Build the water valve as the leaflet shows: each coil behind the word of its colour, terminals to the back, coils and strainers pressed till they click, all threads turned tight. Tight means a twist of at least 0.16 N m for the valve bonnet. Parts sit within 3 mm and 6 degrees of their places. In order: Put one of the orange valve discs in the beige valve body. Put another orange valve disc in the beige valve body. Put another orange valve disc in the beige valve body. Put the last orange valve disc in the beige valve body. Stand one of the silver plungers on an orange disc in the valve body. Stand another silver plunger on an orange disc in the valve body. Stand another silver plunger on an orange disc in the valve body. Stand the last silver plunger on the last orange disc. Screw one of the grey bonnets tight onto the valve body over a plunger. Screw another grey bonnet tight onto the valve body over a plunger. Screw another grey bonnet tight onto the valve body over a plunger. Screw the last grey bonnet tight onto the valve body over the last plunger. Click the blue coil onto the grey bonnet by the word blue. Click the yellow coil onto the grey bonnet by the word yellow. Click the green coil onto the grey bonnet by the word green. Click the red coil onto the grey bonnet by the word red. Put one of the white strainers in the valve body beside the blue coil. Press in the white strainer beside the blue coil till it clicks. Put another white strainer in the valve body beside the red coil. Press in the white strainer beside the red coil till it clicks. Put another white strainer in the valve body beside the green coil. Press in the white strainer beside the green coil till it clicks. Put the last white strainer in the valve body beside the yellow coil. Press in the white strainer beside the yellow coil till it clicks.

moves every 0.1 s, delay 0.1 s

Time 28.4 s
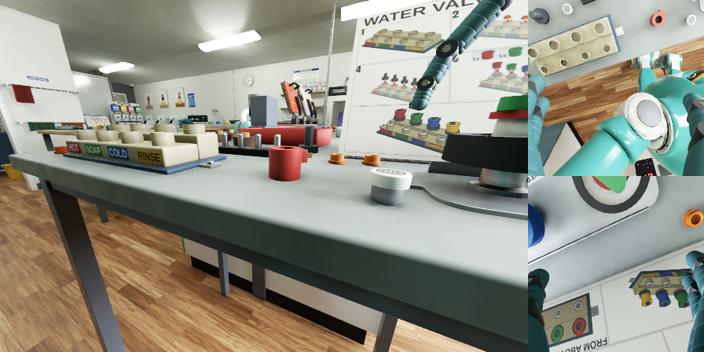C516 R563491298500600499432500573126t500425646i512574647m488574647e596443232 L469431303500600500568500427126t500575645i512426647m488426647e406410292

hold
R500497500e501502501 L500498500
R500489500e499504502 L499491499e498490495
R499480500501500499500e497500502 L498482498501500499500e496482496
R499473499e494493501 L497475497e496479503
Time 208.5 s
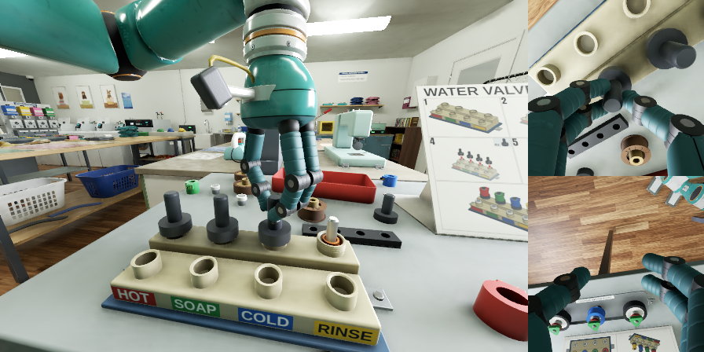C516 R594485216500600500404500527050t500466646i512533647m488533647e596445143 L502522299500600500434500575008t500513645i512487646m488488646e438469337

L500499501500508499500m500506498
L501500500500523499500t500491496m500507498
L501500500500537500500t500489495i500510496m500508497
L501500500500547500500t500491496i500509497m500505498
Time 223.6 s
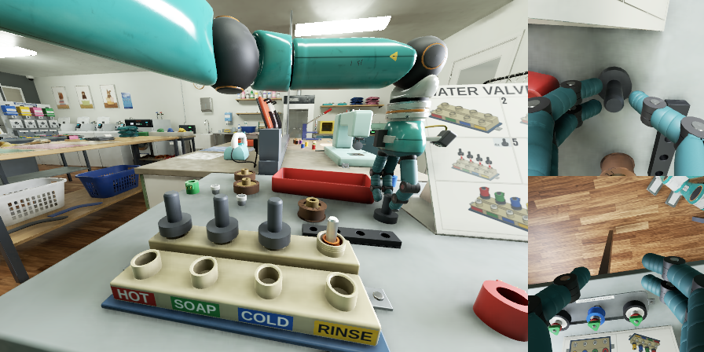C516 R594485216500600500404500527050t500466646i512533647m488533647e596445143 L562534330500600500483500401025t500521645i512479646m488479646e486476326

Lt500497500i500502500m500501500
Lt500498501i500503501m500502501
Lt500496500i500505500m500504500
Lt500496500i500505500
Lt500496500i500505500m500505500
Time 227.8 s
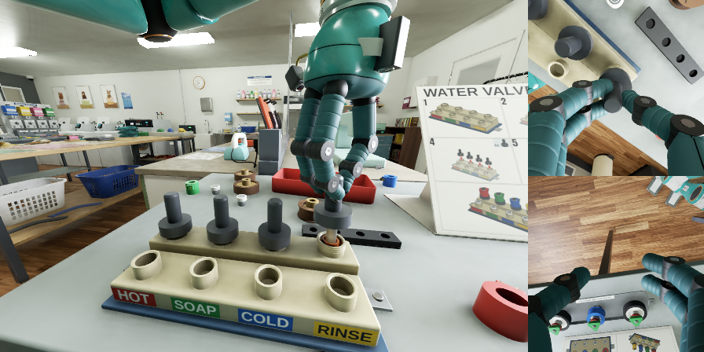C516 R594486216500600500404500527050t500466646i512533647m488533647e596445143 L519514296500600500587500550007t500513645i512489646m488487646e455454335

L500504499500463500500
L500505500500455500500
L500506501499453500500
L500506500499452501500e500496499
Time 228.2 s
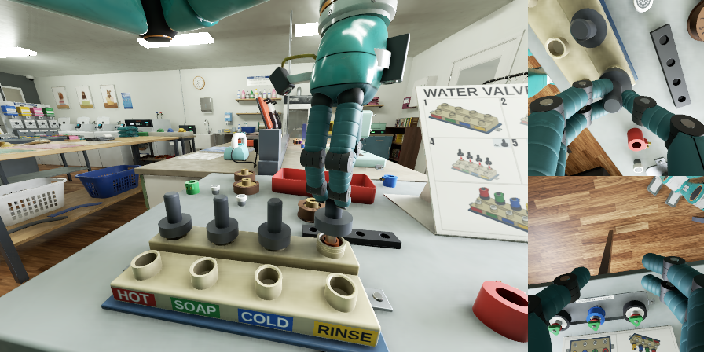C516 R594486216500600500404500527050t500466646i512533647m488533647e596445143 L519516296500600500562500578007t500513645i512489646m488487646e455454335

L499506500500452501500e501495499
L500505500500453501500e500497500
L499506500500453500500e500499500
L499504500500453500500e499497499
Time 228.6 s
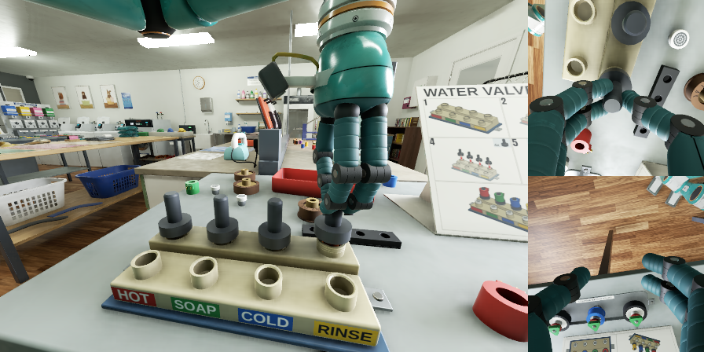C516 R594486216500600500404500527050t500466646i512533647m488533647e596445143 L519519296500600500496500600007t500513645i512489646m488487646e455453335

L499504499499456500500
L500503499499472500500
L500503500500490501500
hold
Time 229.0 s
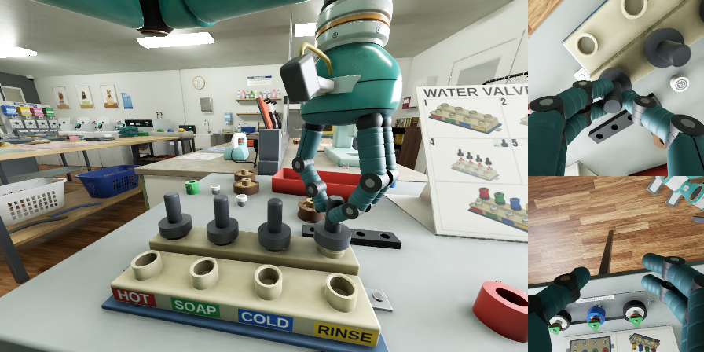C516 R594486216500600500404500527050t500466646i512533647m488533647e596445143 L519520296501600500436500577007t500513645i512489646m488487646e454453334

L500501500500500500500
hold
hold
L500501500500516500500t500489496i500510496m500509497
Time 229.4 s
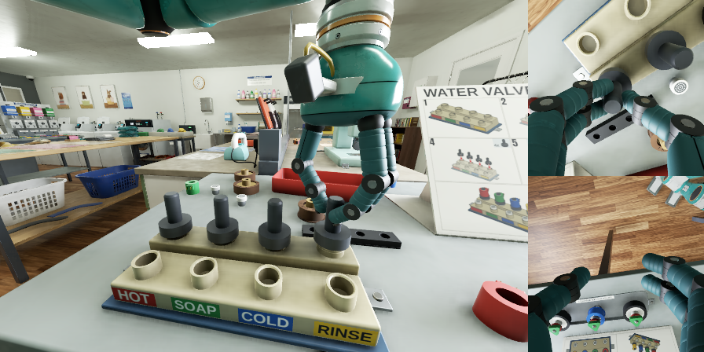C516 R594486216500600500404500527050t500466646i512533647m488533647e596445143 L519521296500600500433500574007t500513645i512489646m488487646e455453334

L500501501500532500500t500488495m500510496
L500501501500544500500i500511495
L501501501501552499500
L501501501501556499500e501503501
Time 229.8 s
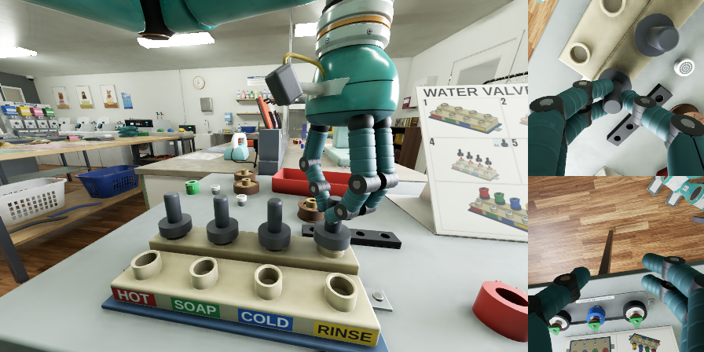C516 R594486216500600500404500527050t500466646i512533647m488533647e596445143 L519521296500600500467500594007t500512645i512489646m488488646e455454335

L501501501500556499500
L501501501500555500500
L501501500501554500500
L501501500501555499500e502503500
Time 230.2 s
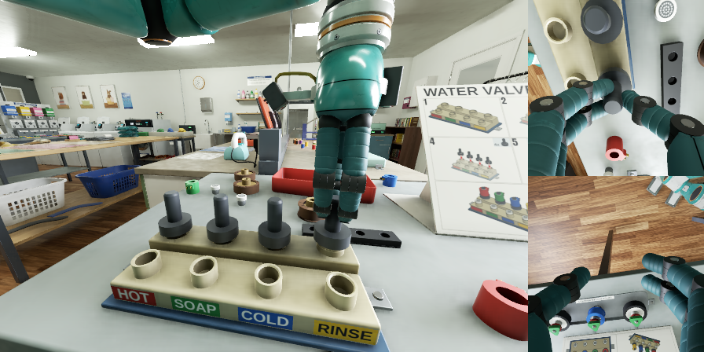C516 R594485216500600500404500527050t500466646i512533647m488533647e596445143 L519521296500600499547501588006t500512645i512490646m488488646e455456335

L500501500500555499500
L500501500500555499500
L500501500501555499500
L500501500501554499500
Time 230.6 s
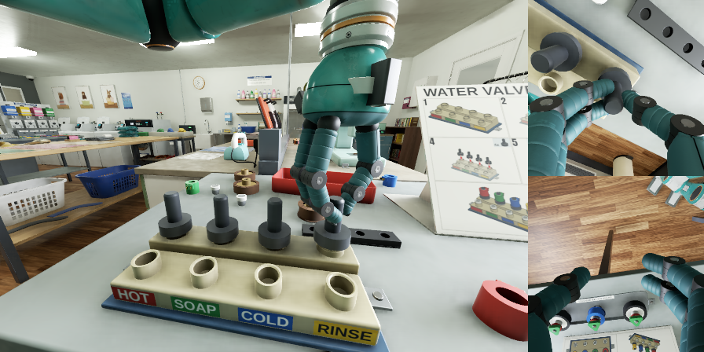C516 R594485216500600500404500527050t500466646i512533647m488533647e596445143 L520521296500600500597500525006t500513645i512490646m488488646e456458335

L500501500500554500500e502502500
L500501500500555500500
L500501500501555499500
L499501500501555499500
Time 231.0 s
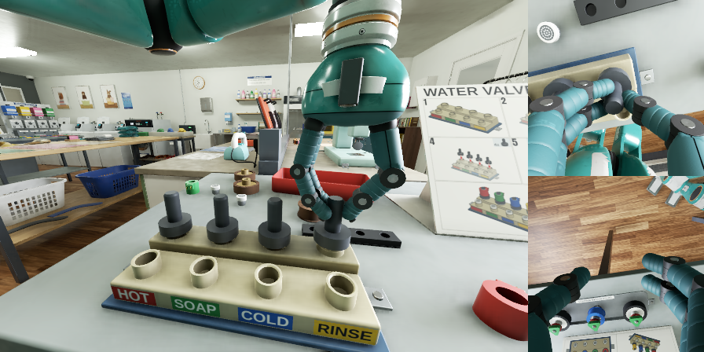C516 R594485216500600500404500527050t500466646i512533647m488533647e596445143 L520521295500600500590500456006t500513645i512490645m488488646e456459336

L499501500500555499500
L499501500500555499500e499502500
L499501500501555499500
L499501500501554499500
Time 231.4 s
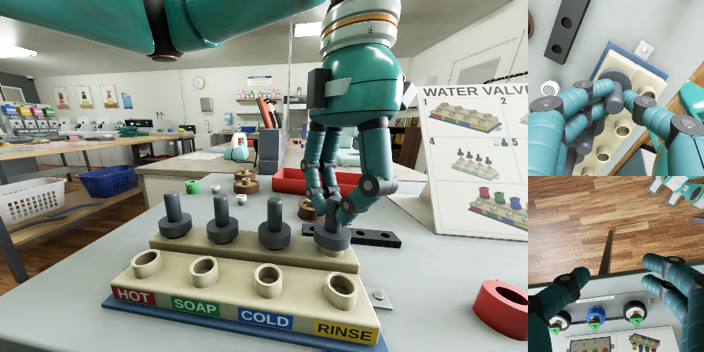C516 R594485216500600500404500527050t500466646i512533647m488533647e596445143 L519521295500600500518500402006t500513645i512490645m488488646e456461336

L499501500500555500500i500509497m500508497
L499501501500556500500
L499501501500555499500e498501500
L499501501500554499500
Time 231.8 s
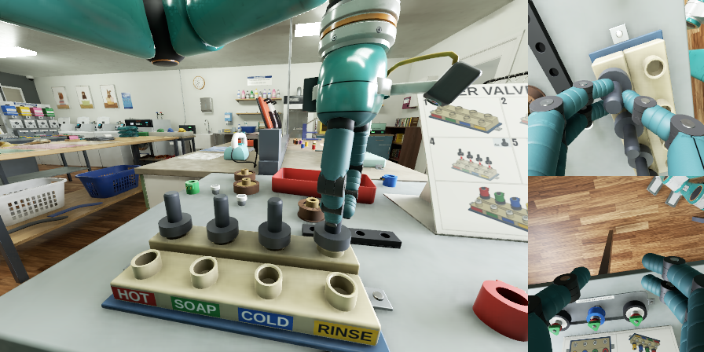C516 R594485216500600500404500527050t500466646i512533647m488533647e596445143 L519521295500600500440500420007t500513645i512490646m488488646e456463336

L499501501501555499500
L499501501501555499500
L499501502500554500500
L500501502500547500500
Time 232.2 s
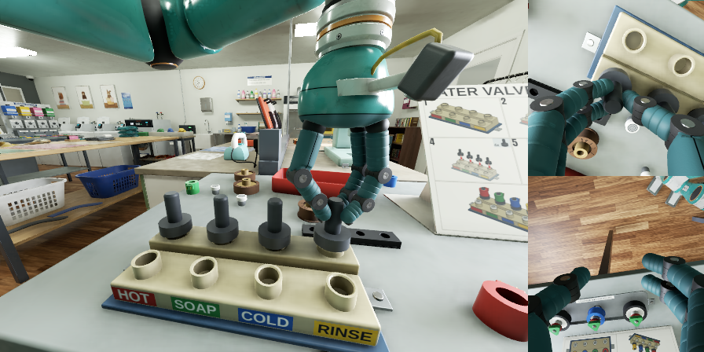C516 R594486216500600500404500527050t500466646i512533647m488533647e596445143 L519521295501600500401501488007t500513645i512490646m488488646e455465336

L500501501500538500500e500500500
L500501501500522500500t500487495i500511496
L500501501500508500500
hold
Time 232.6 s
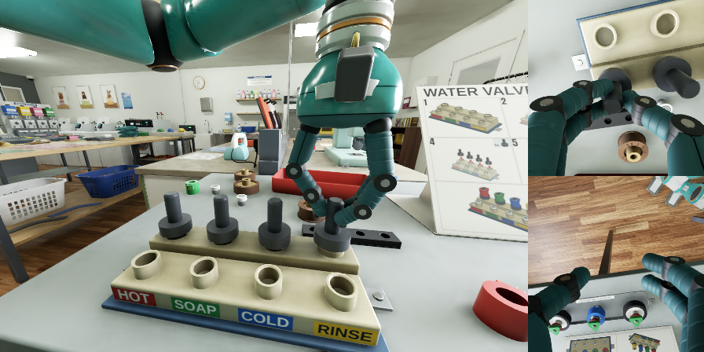C516 R594486216500600500404500527050t500466646i512533647m488533647e596445143 L519521296500600500409500542007t500513645i512489646m488488646e455465336

hold
Lt500491496i500508497m500507498
L501501501500498500500t500497499i500503499m500502499
L501501501500492500500t500501500i500499500m500499500
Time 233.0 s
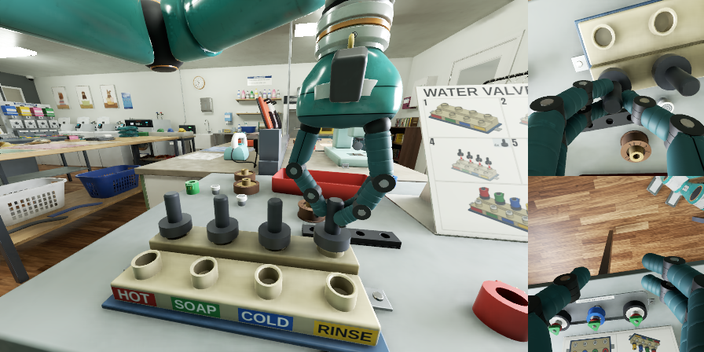C516 R594486216500600500404500527050t500466646i512533647m488533647e596445143 L519521296500600500410500543007t500513645i512489646m488488646e455465336

L501501500500483500500t500502500i500498500m500498500
L501501500500469500500t500503500i500497500m500497500
L501500500500457500500t500503500i500496500m500497500
L500500500500451501500t500503500
